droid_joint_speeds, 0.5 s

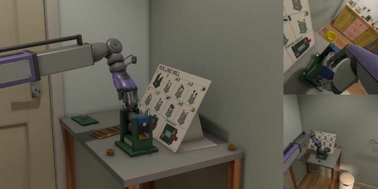R joints -13 95 190 -33 -95 96, 739 57 154, 6 8 -100, 10 -99 -7, 39, tips 15 19 122, 24 73 123, 7 73 123, -8 29 70, -18 31 62. Torso joints 618. Base. Camera 265 -1267 555, 36 90 -25, 93 -37 -1

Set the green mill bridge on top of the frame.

[-0.16, 0.11, -0.077, 0.03, 0.16, -0.10, 0.45, 0.000, -0.003, 0.000, 0.000, 0.007, 0.000, 0.000, 0.006, 0.000, 0.001, 0.003, 0.013, -0.001, -0.001, 0.005, 0.000, 0.000, 0.000, 0.000]
